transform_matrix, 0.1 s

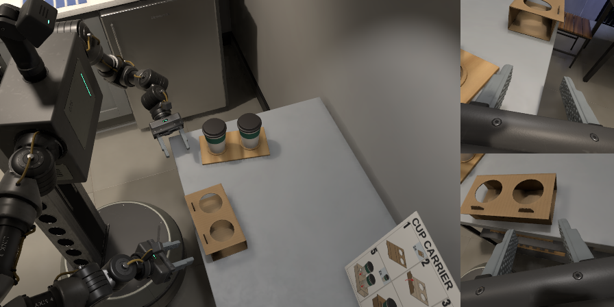R 402 -374 929, 65 49 -58, 60 -80 0, 55. L 362 43 861, 36 -85 -37, -92 -39 0, 64. Camera 594 -930 2081, -3 61 -79, 100 -3 -7
right matrix: 0.466 0.598 0.652 0.402 0.349 -0.801 0.486 -0.374 0.813 0.001 -0.582 0.929; gripper: 0.055
left matrix: 0.149 -0.921 0.360 0.362 -0.344 -0.390 -0.854 0.043 0.927 0.004 -0.375 0.861; gripper: 0.064

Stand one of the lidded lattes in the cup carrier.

right matrix: 0.465 0.598 0.653 0.401 0.345 -0.802 0.488 -0.375 0.815 -0.001 -0.579 0.928
left matrix: 0.149 -0.910 0.386 0.372 -0.333 -0.414 -0.847 0.093 0.931 -0.003 -0.365 0.873; gripper: 0.076
